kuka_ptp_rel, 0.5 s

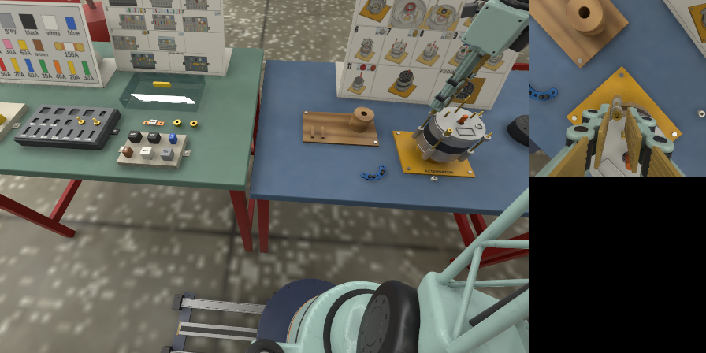R joints 23 21 116 0 43 118, 613 -248 992, 0 0 -100, 63 -77 0, 22. Torso joints 28. Base. Camera 49 214 1443, 53 3 -85, 7 -100 0

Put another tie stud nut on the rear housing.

PTP_REL {A1 1.39, A2 4.58, A3 -9.40, A4 0.02, A5 4.58, A6 5.84}
GRIP(27.8)
